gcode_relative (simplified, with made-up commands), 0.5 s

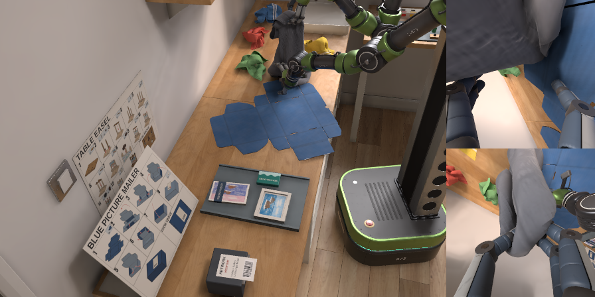R 481 -328 359, 40 -9 -91, -28 94 -21, 3, tips 0 -2 143, 12 22 145, -12 15 148. L 532 -299 74, 28 -80 -53, 1 55 -83, 114, tips 0 63 146, 12 -68 146, -12 -68 146. Base. Camera 736 1313 1221, 4 -72 -70, -99 3 -10

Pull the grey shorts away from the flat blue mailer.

T1 G91 G1 X2.7 Y-1.9 Z-0.4 A0.0 B0.0 C0.0 S0.0
T2 G91 G1 X0.0 Y0.0 Z0.0 A0.0 B0.0 C0.0 S126.1
